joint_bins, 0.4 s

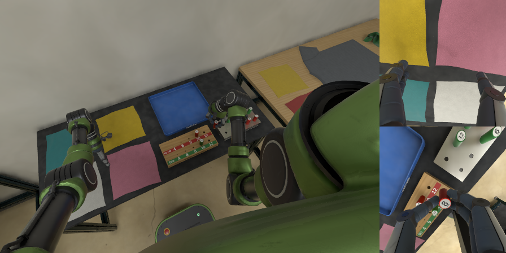R joints 28 1 105 35 -88 118, 472 -361 153, -2 -2 -100, -78 -62 3, 11, tips 0 -14 145, 12 16 146, -12 14 146. L joints 0 39 37 0 -116 0, 600 220 85, 0 0 -100, -100 0 0, 126, tips 0 75 145, 12 -74 147, -12 -74 147. Torso joints 816. Base. Camera 95 -29 945, 45 -22 -86, -43 -90 0

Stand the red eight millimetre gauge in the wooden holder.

83 124 133 108 148 166 0 128 128 128 128 128 128 128 128 128 128 128 128 128 128 128 255 128 128 128 128 128 128 128 128 128 128 128 128 128
